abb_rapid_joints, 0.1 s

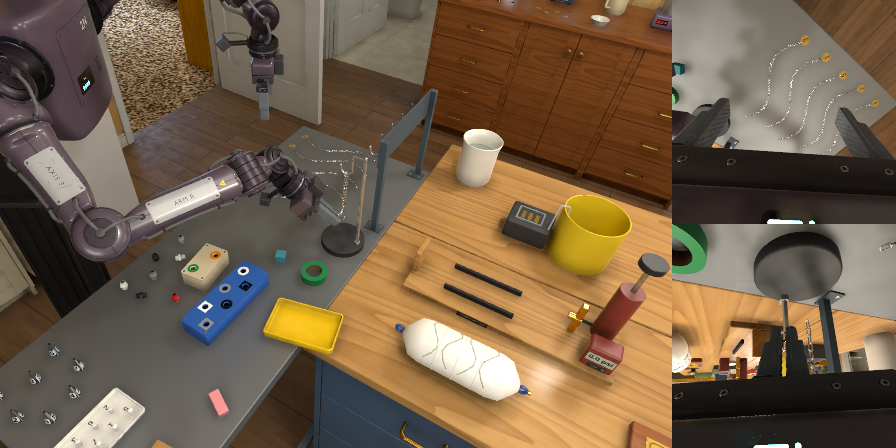R joints 38 33 -44 89 -31 -58 80, 674 -173 100, 71 -5 -71, 7 100 0, 4. L joints 124 14 -115 87 -76 33 161, 510 49 277, 0 0 -100, 0 100 0, 110. Torso joints 800. Camera 612 -990 858, 6 72 -69, 100 -4 4
T_ROB_R: MoveAbsJ [37.9,32.8,-43.8,88.9,-30.8,-58.2,79.7], vmax, fine, tool0;
T_ROB_R: g_MoveTo 3.9;
T_ROB_L: MoveAbsJ [123.9,13.5,-115.1,87.2,-75.6,33.5,160.6], vmax, fine, tool0;
T_ROB_L: g_MoveTo 110.0;
Set_torso [800.1];

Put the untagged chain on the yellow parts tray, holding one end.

T_ROB_R: MoveAbsJ [35.6,36.2,-39.4,94.2,-37.4,-58.7,83.8], vmax, fine, tool0;
T_ROB_R: g_MoveTo 0.0;
